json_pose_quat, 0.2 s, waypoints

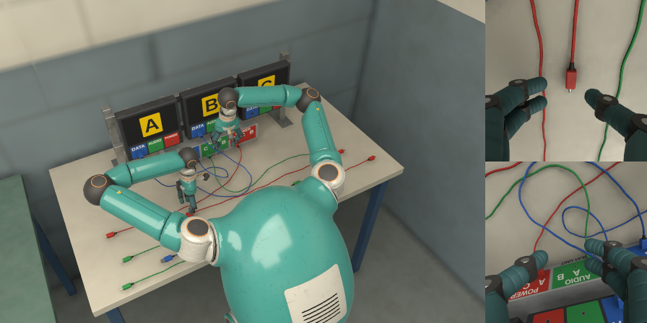R 482 -62 999, 13 1 -99, 25 97 4, 38, tips 0 -28 145, 12 27 146, -12 28 146. L 379 156 874, 1 11 -99, -100 1 -1, 40, tips 0 29 145, 12 -28 146, -12 -28 147. Base. Camera -609 439 2087, 63 -33 -70, -48 -88 -2
{"right": {"position": [0.482, -0.062, 0.999], "rotation": [0.062, 0.125, 0.990, 0.012], "gripper": 0.038, "thumb": [0.000, -0.028, 0.145], "index": [0.012, 0.027, 0.146], "middle": [-0.012, 0.028, 0.146]}, "left": {"position": [0.379, 0.156, 0.874], "rotation": [0.044, -0.702, 0.710, 0.035], "gripper": 0.040, "thumb": [0.000, 0.029, 0.145], "index": [0.012, -0.028, 0.146], "middle": [-0.012, -0.028, 0.147]}, "base": [0.000, 0.000, 0.000]}

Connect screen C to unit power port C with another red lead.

{"right": {"position": [0.464, -0.122, 0.986], "rotation": [0.053, 0.207, 0.977, 0.008], "gripper": 0.039, "thumb": [0.000, -0.029, 0.145]}, "left": {"position": [0.379, 0.155, 0.874], "rotation": [0.043, -0.701, 0.711, 0.034]}}
